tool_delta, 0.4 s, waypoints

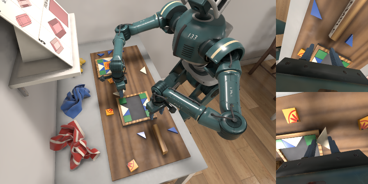R -113 780 643, 0 100 0, -36 0 93, 39. L 91 767 479, 0 100 0, -84 0 -54, 53. Base. Camera 842, -1 77 64, 100 1 0

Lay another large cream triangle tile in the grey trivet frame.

R445455500500500508490 L560494493500501546500 B500500500
